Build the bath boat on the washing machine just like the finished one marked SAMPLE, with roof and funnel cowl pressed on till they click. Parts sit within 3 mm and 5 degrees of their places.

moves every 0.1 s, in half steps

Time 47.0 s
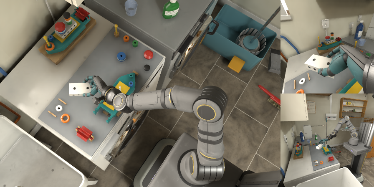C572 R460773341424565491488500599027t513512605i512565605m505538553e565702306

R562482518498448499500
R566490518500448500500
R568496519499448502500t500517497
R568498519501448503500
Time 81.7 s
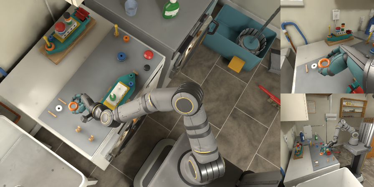C572 R446791327427567487483500599023t513515604i512563605m506537558e551713313

R607418575501486498500e616430462
R615440580499488497500e617454472
R624464585499488497500e620482490
R627486587498488499500e623506507
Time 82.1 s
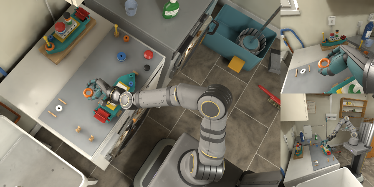C572 R465778340428567482476500597023t513515604i512563605m506537558e569704308

R629506588500486500500
R626522589500486500500
R623540587500488500500
R619556585500488500500
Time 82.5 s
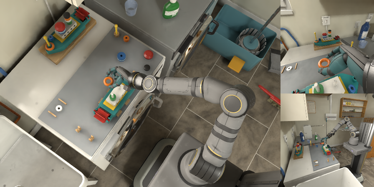C572 R484780353430567477469500595023t513515604i512563605m506537558e588709311

R613568579500488500500
R604574571500488500500
R582570557
R560562540500494500500
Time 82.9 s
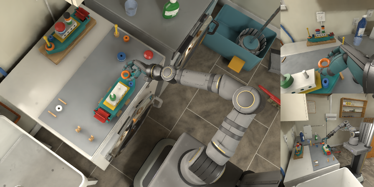C572 R501790364431567473463500593023t513515604i512563605m506537558e602723315

R533546523
R516532512
hold
hold
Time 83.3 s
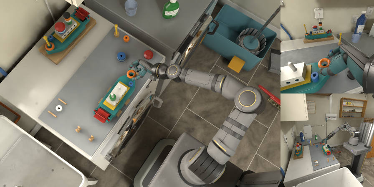C572 R506797367432567472462500592023t513515604i512563605m506537558e605729317

hold
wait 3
R498500499t499505500m500500499
hold
hold
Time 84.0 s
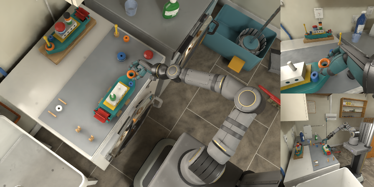C572 R506797367432567472462500592023t513514605i512563605m506537558e605729317

R498502499497500501500
R497506501493500500500
R497510501
R499512502
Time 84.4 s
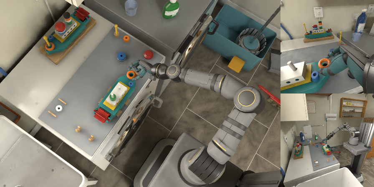C572 R505798367431566470462502592023t512515605i512563605m506537558e604729317

R499514502
R499514502498500499500
R497514501
R498514499
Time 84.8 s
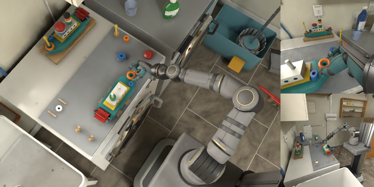C572 R505800367432566469462504592023t512515605i512563605m506537558e604731318

R498514499
R500516500
R499516502
R499516502
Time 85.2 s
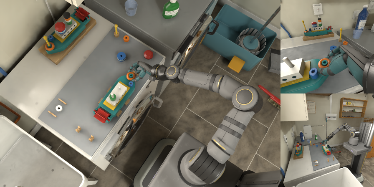C572 R505802367432566469462504592023t512515605i512563605m506537558e604732319

R500512500
hold
hold
hold
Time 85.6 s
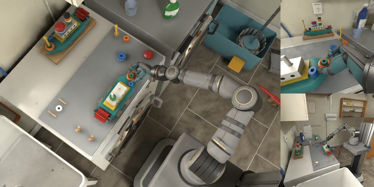C572 R505803367432566469462504592023t513515605i513564605m506537558e604734319

Rt500504500i500497500
Rt500501500i500499500
Rt500499500i500501500
Rt500498500i500501500
Rt499498500i500502500
Rt499497500i500502500
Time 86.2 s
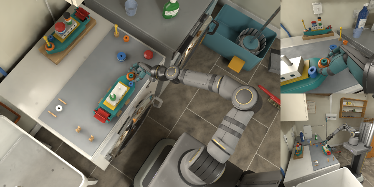C572 R505804367432566469462504592025t514513605i513565605m506537558e604734319

Rt499493500i500505500m500500501
Rt499492500i500505500m500500503
Rt498492499m500500504
Rt498493499
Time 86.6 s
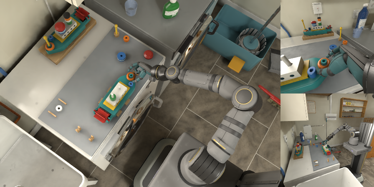C572 R506804367432566469462504592031t513510605i513570605m506536560e604734319

Rt498493499
hold
Rm500500501
hold
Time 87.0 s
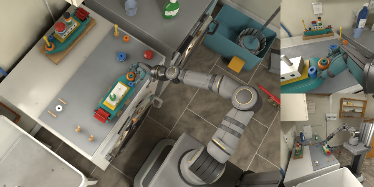C572 R506804367432566469462504592037t512504604i513571605m506537562e604734319

Rt500500501
hold
Rt500502501
R497498501t500502500i500498500
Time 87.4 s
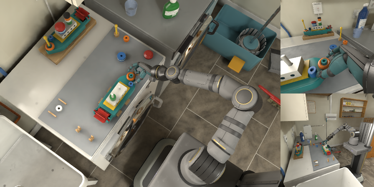C572 R506804367432566469462504592037t512504605i513571605m506537562e604734319

R496482502502504501500t500508500i500492500
R495462508501508503500t500510500i500488500
R493454526501518503500t501511500i500489500
R487458546501526506500t501510500i500494500
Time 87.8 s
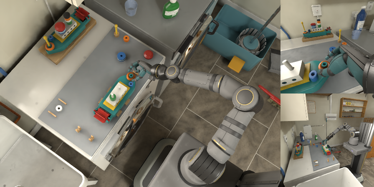C572 R505799368430566471465503594023t512513605i513560606m506537562e604731318

R483472565501536506500t501500500
R480482580503542507500t501502499i501495499m500500498
R477490592503546507500t500503500i500499500m499500500
R474496602503548507500t500503500i500498500
